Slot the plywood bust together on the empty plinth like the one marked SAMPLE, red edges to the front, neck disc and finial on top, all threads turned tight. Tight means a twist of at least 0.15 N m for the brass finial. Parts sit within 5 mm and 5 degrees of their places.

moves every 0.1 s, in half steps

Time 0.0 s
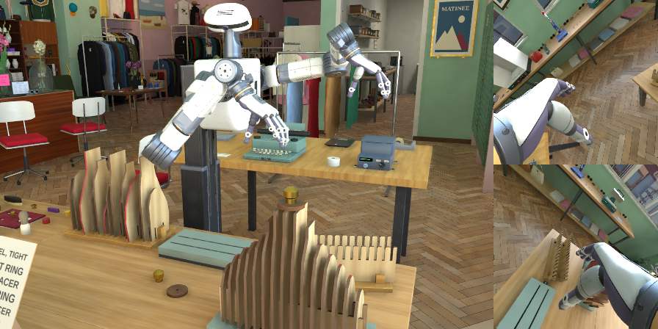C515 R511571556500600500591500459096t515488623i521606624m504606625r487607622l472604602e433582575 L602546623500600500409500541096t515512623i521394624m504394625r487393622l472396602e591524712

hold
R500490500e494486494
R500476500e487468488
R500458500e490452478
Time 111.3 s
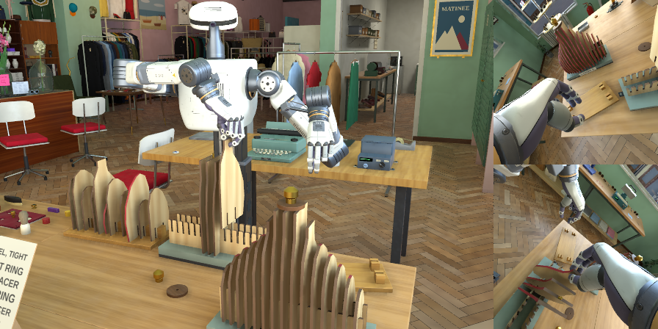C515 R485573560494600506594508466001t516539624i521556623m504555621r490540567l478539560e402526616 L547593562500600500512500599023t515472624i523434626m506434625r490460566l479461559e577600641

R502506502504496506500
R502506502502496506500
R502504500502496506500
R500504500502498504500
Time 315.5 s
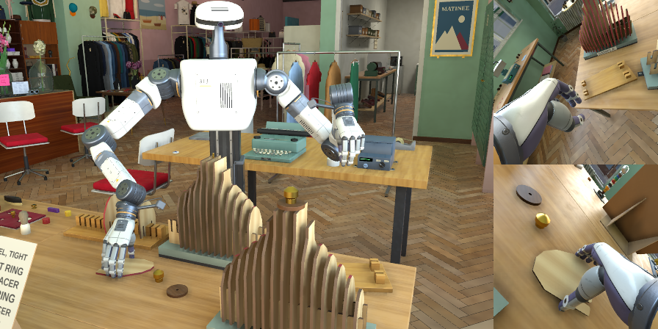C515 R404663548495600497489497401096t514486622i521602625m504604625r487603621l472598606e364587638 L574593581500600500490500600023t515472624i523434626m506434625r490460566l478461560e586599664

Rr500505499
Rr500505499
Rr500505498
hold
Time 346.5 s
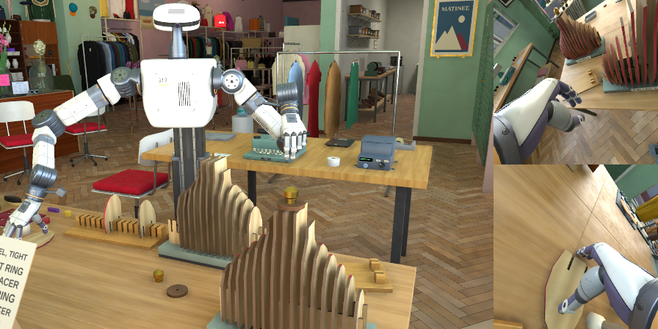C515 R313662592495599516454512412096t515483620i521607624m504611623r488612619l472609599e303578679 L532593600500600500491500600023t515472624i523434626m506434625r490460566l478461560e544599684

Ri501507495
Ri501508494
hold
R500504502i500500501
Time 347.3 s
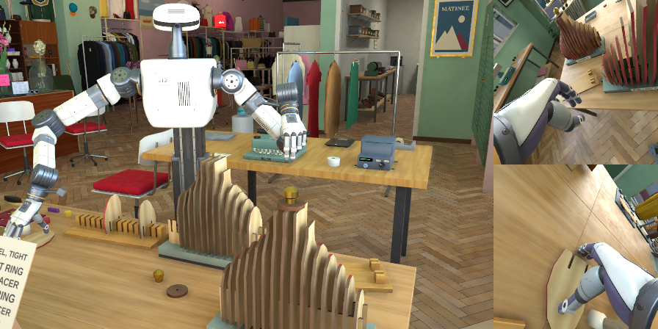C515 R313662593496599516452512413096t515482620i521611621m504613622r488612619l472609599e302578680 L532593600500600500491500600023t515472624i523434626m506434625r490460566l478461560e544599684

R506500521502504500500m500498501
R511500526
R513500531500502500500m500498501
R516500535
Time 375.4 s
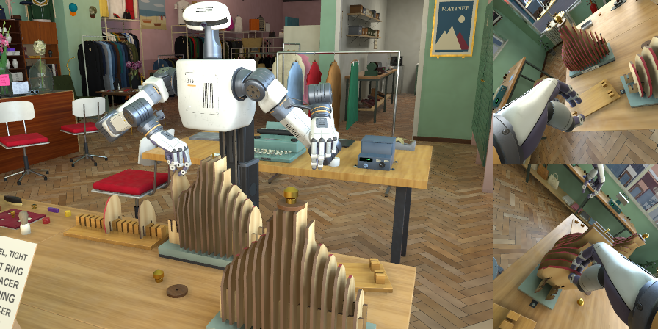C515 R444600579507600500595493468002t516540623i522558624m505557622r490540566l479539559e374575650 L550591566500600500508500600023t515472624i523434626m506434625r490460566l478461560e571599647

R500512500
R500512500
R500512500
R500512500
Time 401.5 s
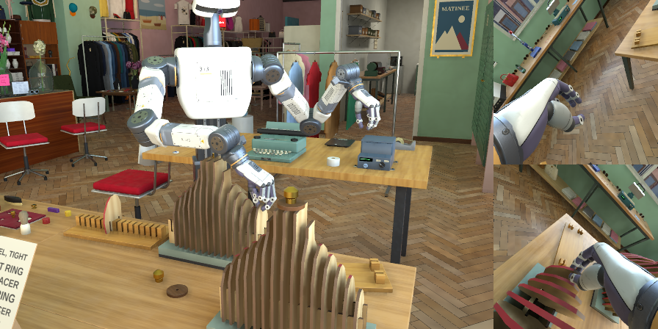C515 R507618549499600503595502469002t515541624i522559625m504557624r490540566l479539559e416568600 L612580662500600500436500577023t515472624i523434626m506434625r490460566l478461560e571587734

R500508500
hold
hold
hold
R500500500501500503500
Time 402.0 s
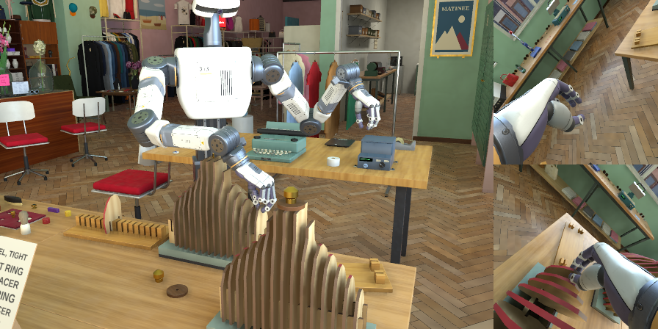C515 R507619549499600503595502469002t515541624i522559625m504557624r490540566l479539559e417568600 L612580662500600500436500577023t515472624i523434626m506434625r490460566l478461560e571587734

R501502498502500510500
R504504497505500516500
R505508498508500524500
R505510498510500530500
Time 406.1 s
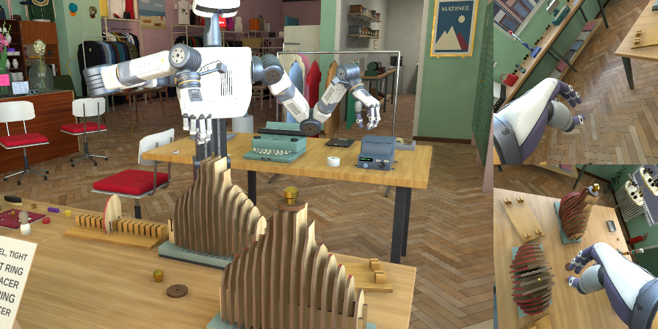C515 R463566548494597523532524409012t515533624i524560625m506560625r490540566l479539559e386530594 L612580662500600500436500577023t515472624i523434626m506434625r490460566l478461560e571587734

R409484517496556500500e425474529
R404496521495556502500
R402504525495558502500
R399510527495562502500
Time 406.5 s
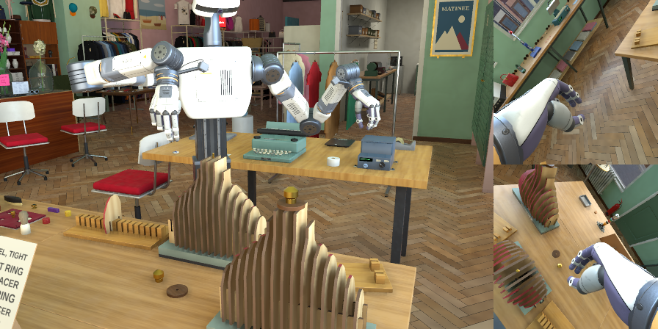C515 R444565552502598520494520402012t515533624i524560625m506560625r490540566l479539559e371527600 L612580662500600500436500577023t515472624i523434626m506434625r490460566l478461560e571587734

R398514529495564502500
R396516528494564504500
R398516529494562504500e445502542
R400516530496562504500e447500543
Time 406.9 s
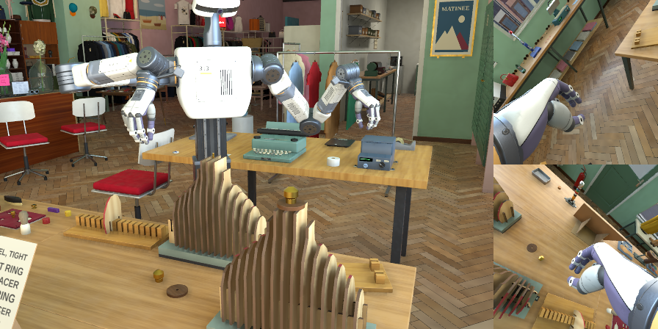C515 R423568558509599512452515414012t515533624i524560625m506560625r490540566l479539559e358528609 L612579662500600500436500577023t515472624i523434626m506434625r490460566l478461560e571587734

R403518532496562504500e455502540
R408522536497562505500
R413526539497558505500
R421534545497556505500
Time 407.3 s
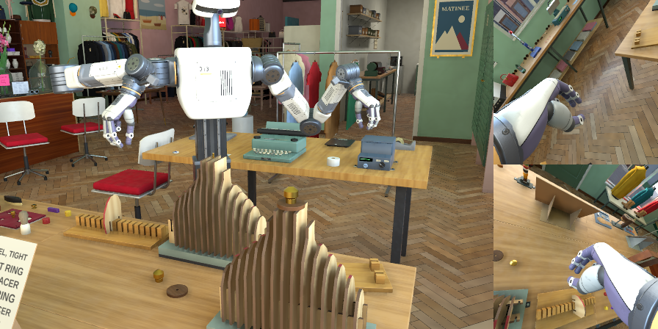C515 R405573565510599505420511441012t515533624i524560625m506560625r490540566l479539559e350529618 L612580662500600500436500577023t515472624i523434626m506434625r490460566l478461560e571587734

R429540552499552506500
R439546559499550506500
R447552565499546506500
R455558571500544504500
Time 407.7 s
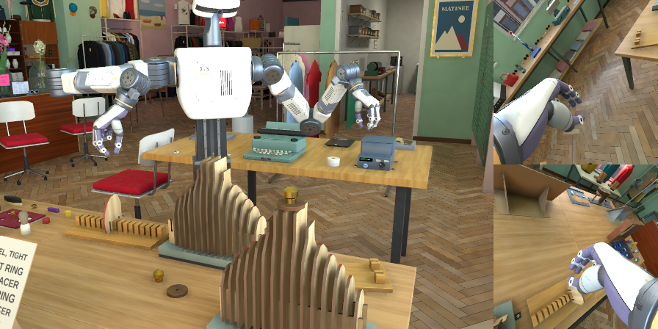C515 R393582577507600501404507471012t515533624i524560625m506560625r490540566l479539559e343532625 L612580662500600500436500577023t515472624i523434626m506434625r490460566l478461560e571587734

R461564577502542505500
R467566580502540505500e480506530
R469570583502538505500e483506529
R471570584500538504500
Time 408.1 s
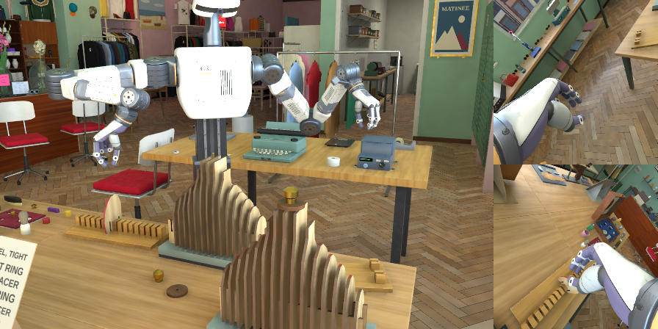C515 R386596593504600500400504499012t515533624i524560625m506560625r490540566l479539559e339534632 L612580662500600500436500577023t515472624i523434626m506434625r490460566l478461560e571587734

R472568582500538504500
R476556566501532503500
R481546551502524501500
R486540542502520501500e493514519
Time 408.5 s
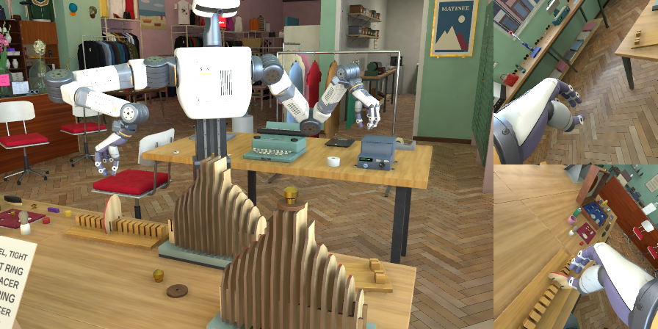C515 R381607606502600499402502519012t515533624i524560625m506560625r490540566l479539559e337537637 L612580662500600500436500577023t515472624i523434626m506434625r490460566l478461560e571587734

R488538537502516501500e496528521
R490530529501512503500e497540523
R492524521501508503500e495544527
R494524517502508501500e498544526
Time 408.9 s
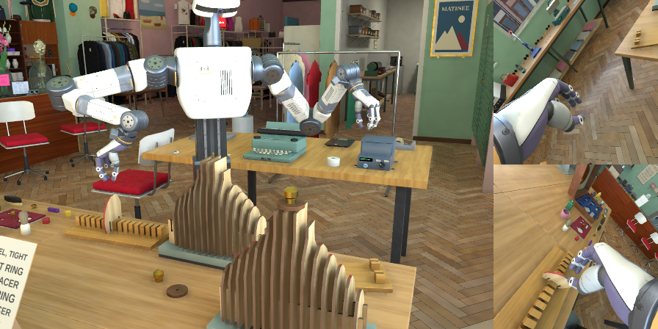C515 R379613612500600500404500527012t515533624i524560625m506560625r490540566l479539559e336544642 L612580662500600500436500577023t515472624i523434626m506434625r490460566l478461560e571587734

R495524515500508500500e498538526
R495524515500508500500e499532524
R494524513e501528521
R496526509502504501500e502524514
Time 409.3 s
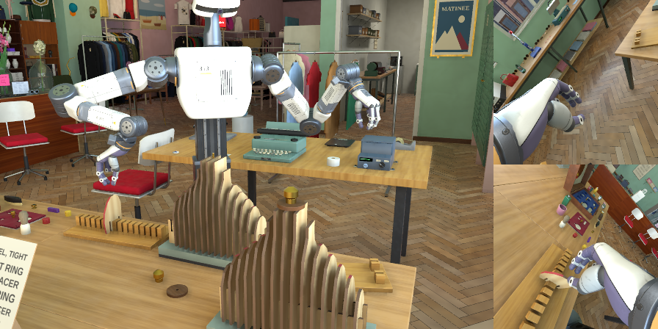C515 R378618614500600500405500532012t515533624i524560625m506560625r490540566l479539559e335550647 L612580662500600500436500577023t515472624i523434626m506434625r490460566l478461560e571587734

R500518504e502516505
Re502506501
hold
hold
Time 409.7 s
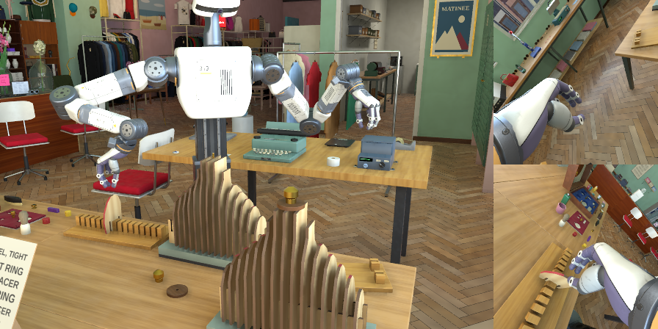C515 R378619615500600500405500533012t515533624i524560625m506560625r490540566l479539559e336552648 L612580662500600500436500577023t515472624i523434626m506434625r490460566l478461560e571587734

hold
hold
R499520502498500499500t500497500i500503500m500504500
R496538503
R496548503499500502500
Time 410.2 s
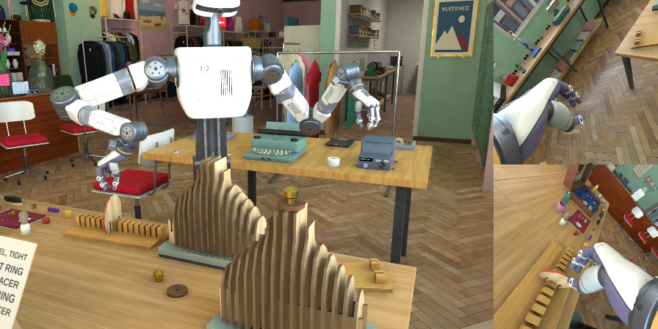C515 R378623615501600500405501533016t515531624i524562625m506562625r490540566l479539559e336553648 L612580662500600500436500577023t515472624i523434626m506434625r490460566l478461560e571587734

R499544502
R500540500
R500536500
R500522500
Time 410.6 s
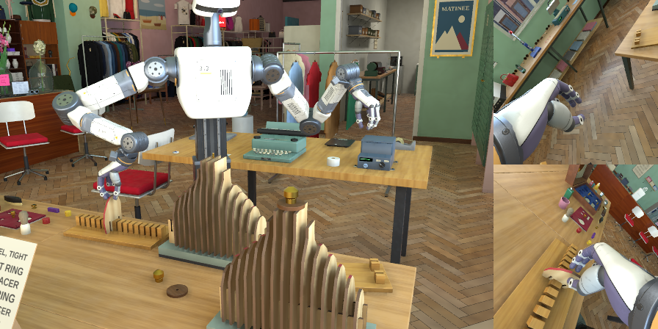C515 R378632615500600500405500533018t515530624i524563625m506564625r490540566l479539559e338558648 L612580662500600500436500577023t515472624i523434626m506434625r490460566l478461560e571587734

hold
hold
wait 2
Rt500502501i499498500m499498500
Rt500503500
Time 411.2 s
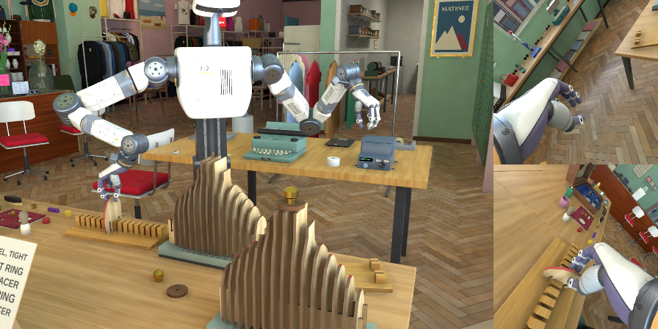C515 R378633615500600500405500533016t515531625i523562625m506563625r490540566l479539559e338559648 L612580662500600500436500577023t515472624i523434626m506434625r490460566l478461560e571587734

Rt500504500i499498500m499498500
Rt500506499i499498500m499497500
Ri499498500
Rt501505499i499498500m499497499
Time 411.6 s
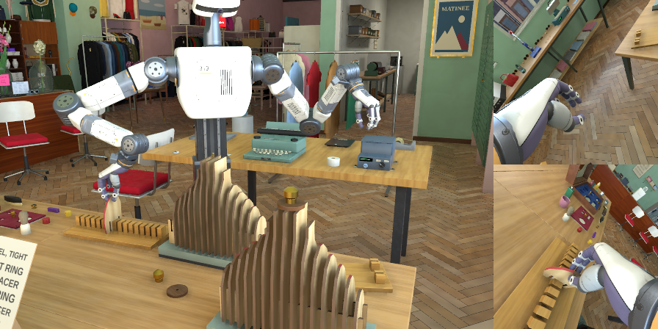C515 R378633615500600500405500533008t515537624i522560625m505560625r490540566l479539559e338559648 L612580662500600500436500577023t515472624i523434626m506434625r490460566l478461560e571587734

Rt501505499i499498500m499496499
Rt501505500i499498500
Rt501504500i500498500m500497499
Rt500505499i500497499m500496498
Rt500508498i500496499
hold
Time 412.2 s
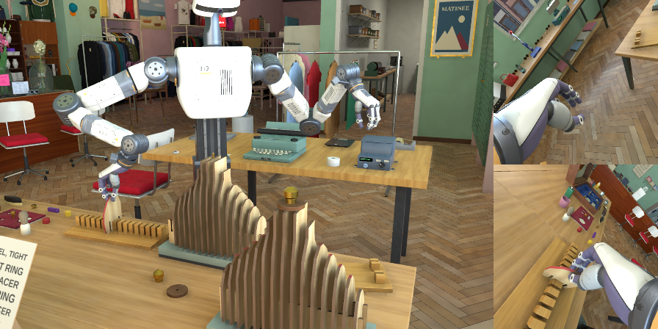C515 R378632615500600500405500533002t516540624i522558625m504557624r490540566l479539559e338559648 L612580662500600500436500577023t515472624i523434626m506434625r490460566l478461560e571587734

hold
R500496500t499507497i500496498
R500488500m501496498
R498474499
R499464497
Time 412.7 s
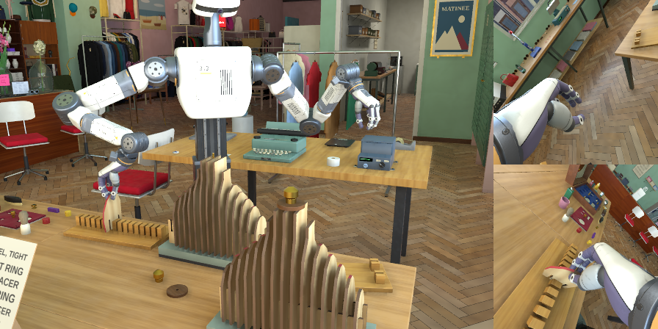C515 R378630615500600500405500533002t515540624i522558625m504557624r490540566l479539559e337557648 L612580662500600500436500577023t515472624i523434626m506434625r490460566l478461560e571587734

R496456491
R494456481
R488464467500498500500
R486478453500494500500
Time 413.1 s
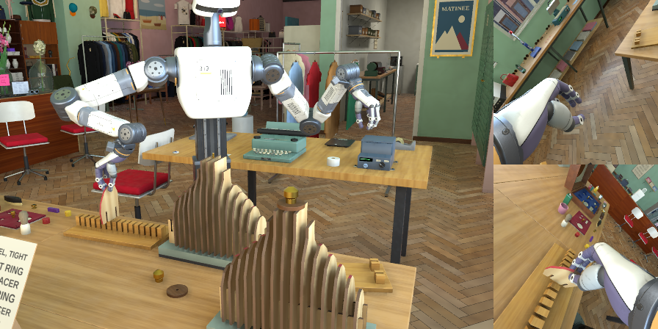C515 R376622611500600499405500532002t515540624i522558625m505557624r490540566l479539559e336553648 L612580662500600500436500577023t515472624i523434626m506434625r490460566l478461560e571587734

R483492436500490500500
R485500423500484500500
R488502418500474500500
R496504419500464500500
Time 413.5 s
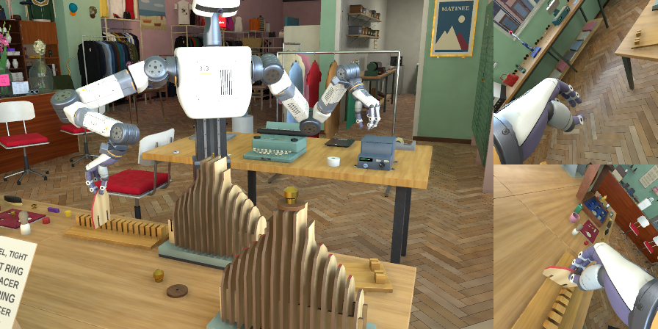C515 R373621597500600500402500522002t515540624i522558625m505557624r490540566l479539559e338555644 L612580662500600500436500577023t515472624i523434626m506434625r490460566l478461560e571587734

R502502425498456499500
R511502434497450501500
R516498441497444501500
R522498446497440501500
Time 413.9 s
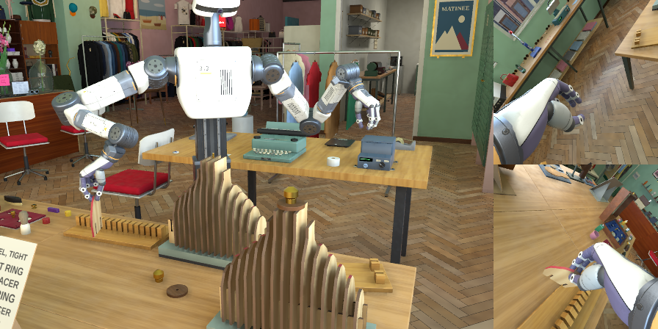C515 R375621583500600500401500488002t515540624i522558625m505557624r490540566l479539559e340557641 L612580662500600500436500577023t515472624i523434626m506434625r490460566l478461560e571587734

R526494453498438499500
R531494460500436500500
R534492468498436499500
R535492475497436501500
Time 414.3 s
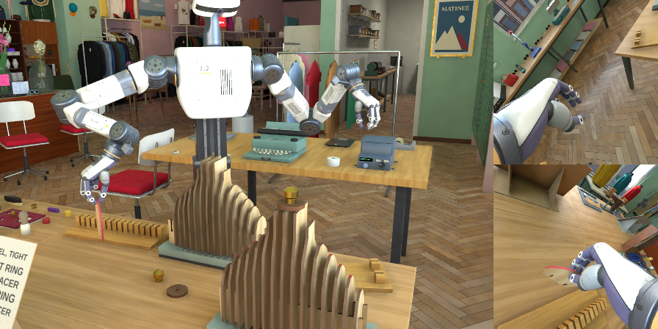C515 R381620574500600500415500447002t515540624i522558625m505557624r490540566l479539559e339555641 L612580662500600500436500577023t515472624i523434626m506434625r490460566l478461560e571587734

R538488483497436501500
R541486489498434499500
R543484495498436499500
R545486500498436499500
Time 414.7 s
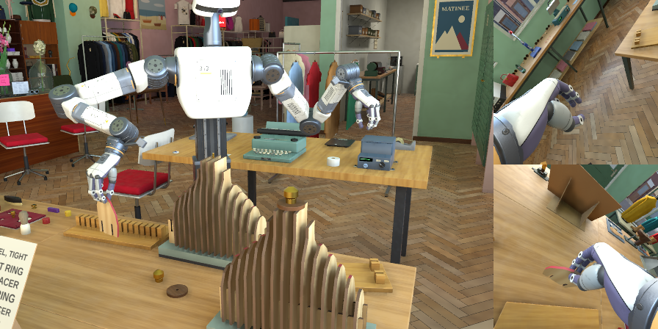C515 R388617571500600499446499416002t515540624i522558625m505557624r490540566l479539559e337550643 L612580662500600500436500577023t515472624i523434626m506434625r490460566l478461560e571587734

R546486505498436499500
R546484507498436499500
R546482510498436499500
R546482507498436499500
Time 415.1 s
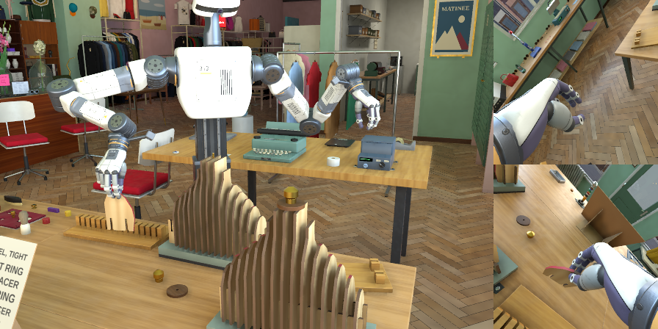C515 R398614573501600498489498401002t515540624i522558625m505557624r490540566l479539559e334545646 L612580662500600500436500577023t515472624i523434626m506434625r490460566l478461560e571587734

R546482507499436497500
R547482508499436497500
R546482507499436497500
R546482507499436497500
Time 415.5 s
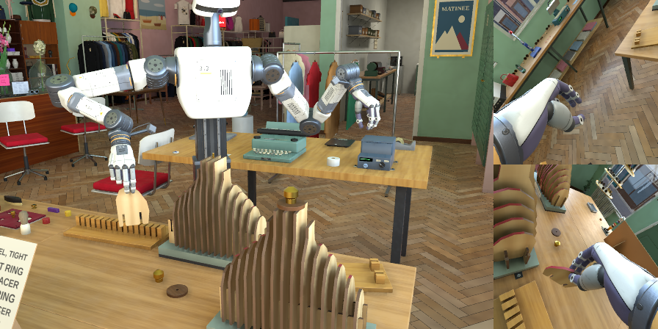C515 R407611574502600498533497406002t515540624i522558625m505557624r490540566l479539559e333541646 L612580662500600500436500577023t515472624i523434626m506434625r490460566l478461560e571587734

R546482507499436497500
R547482508499436497500
R550482507499436497500e510506476
R550484507498438499500
